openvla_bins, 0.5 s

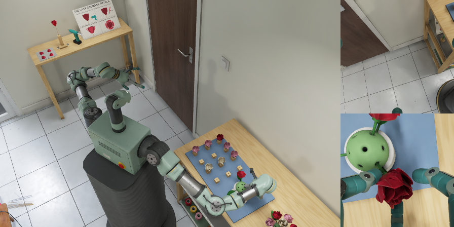R 473 423 1662, 1 33 94, 99 13 -5, 45, tips 0 -31 147, 26 15 146, -27 15 146. L -216 -201 1832, 65 18 74, 59 49 -65, 142, tips 0 82 147, 71 -41 147, -71 -41 147. Base. Camera 1708, -4 -67 -74

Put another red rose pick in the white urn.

129 130 130 128 128 128 97 128 122 128 133 131 128 123 131 128 128 128 128 128 128 128 255 128 128 128 128 128 128 128 128 128 128 128 128
